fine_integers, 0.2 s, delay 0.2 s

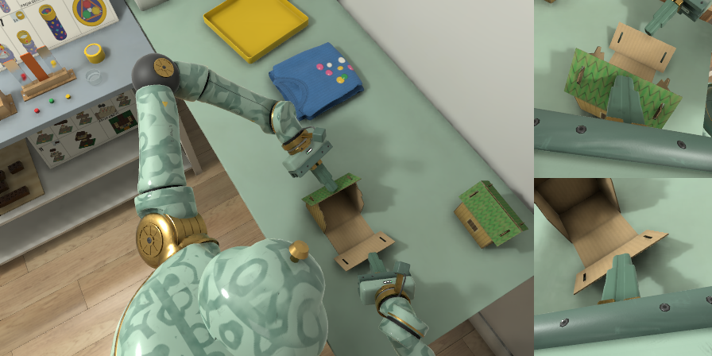R 458 20 52, 41 71 -58, 86 -50 0, 0. L 481 208 108, 13 -82 -56, -99 -15 -1, 0. Base. Camera 136 -85 1058, 22 38 -90, 81 -59 -5
45816,1992,5174,-21182,-12159,-10963,0,48086,20778,10825,17740,-15317,9520,0,0,0,0

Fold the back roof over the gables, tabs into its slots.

46131,4342,6843,-21144,-12138,-10973,12,48020,20713,10292,17771,-15360,9429,12,-5,3,-2
